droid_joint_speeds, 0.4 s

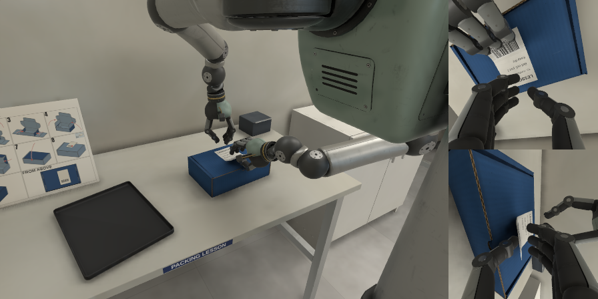R joints 9 18 -74 99 60 -38 14, 494 -8 108, 86 11 -49, 49 5 87, 14, tips 0 -16 145, 23 15 146, 0 15 146, -23 15 146. L joints 86 3 -118 60 -58 15 38, 595 10 133, -4 -11 -99, 38 92 -12, 13, tips 0 16 145, 23 -15 146, 0 -14 146, -23 -14 146. Torso joints 869. Base. Camera -190 439 577, 76 -43 -48, -48 -88 2

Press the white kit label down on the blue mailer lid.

[0.00, 0.01, 0.00, -0.01, -0.02, 0.03, 0.02, 0.89, 0.000, 0.001, -0.002, 0.000, 0.000, 0.000, 0.000, 0.000, 0.000, 0.000, 0.000, 0.000, -0.16, -0.27, -0.14, -0.32, 0.04, 0.01, -0.15, 0.90, 0.000, 0.000, 0.000, 0.000, 0.000, 0.000, 0.000, 0.000, 0.000, 0.000, 0.000, 0.000, 0.000, 0.000, 0.000, 0.000]
